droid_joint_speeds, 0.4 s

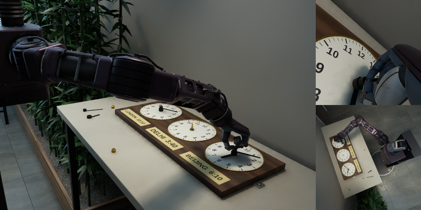R joints 97 70 -119 84 56 -43 51, 541 -462 39, 0 -15 -99, 95 -30 5, 0, tips 14 33 87, 16 46 88, 6 36 57, -8 35 51, -18 33 46. Torso joints 641. Base. Camera -82 -966 474, 52 77 -36, 84 -55 3

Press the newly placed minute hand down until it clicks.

[0.22, 0.25, 0.15, 0.43, 0.03, -0.11, -0.21, 0.86, 0.000, -0.025, 0.007, -0.003, 0.023, 0.004, 0.000, 0.000, 0.009, 0.000, 0.000, 0.004, -0.001, -0.001, 0.006, 0.001, 0.000, 0.000, 0.000]
